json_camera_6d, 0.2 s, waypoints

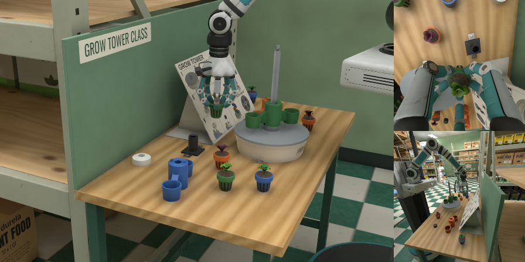R 62 -93 1541, -3 93 37, 4 -37 93, 44, tips 0 -30 146, 28 -9 146, 18 24 146, -18 25 146, -29 -10 146. Base. Camera 655, 2 -93 -37
{"arm": {"position": [0.062, -0.093, 1.541], "rotation": [-0.999, -0.043, 0.028, 0.041, -0.365, 0.930], "gripper": 0.044, "thumb": [0.000, -0.030, 0.146], "index": [0.028, -0.009, 0.146], "middle": [0.018, 0.024, 0.146], "ring": [-0.018, 0.025, 0.146], "little": [-0.029, -0.010, 0.146]}, "base": [0.000, 0.000, 0.000]}

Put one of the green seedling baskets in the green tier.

{"arm": {"position": [0.179, -0.109, 1.543], "rotation": [-1.000, -0.019, -0.001, 0.006, -0.360, 0.933], "gripper": 0.030, "thumb": [0.000, -0.013, 0.138], "index": [0.008, -0.003, 0.135], "middle": [0.003, 0.005, 0.134], "ring": [-0.004, 0.006, 0.134], "little": [-0.007, -0.002, 0.135]}, "base": [0.000, 0.000, 0.000]}
